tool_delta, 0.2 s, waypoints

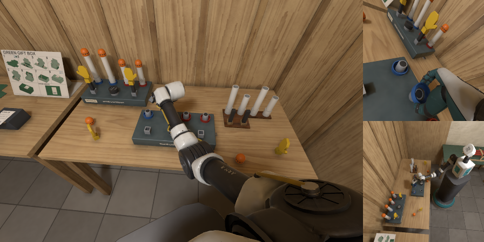R -83 600 616, 0 100 0, -43 0 91, 51, tips 16 14 124, 24 79 126, 6 80 125, -10 42 56, -22 42 51. Base. Head -25 48. Camera 721, 0 75 66, 100 0 0

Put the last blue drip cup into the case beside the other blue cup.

R500500519500500500485t501519497i499490499m500490498r500500500l501500501 B500500500
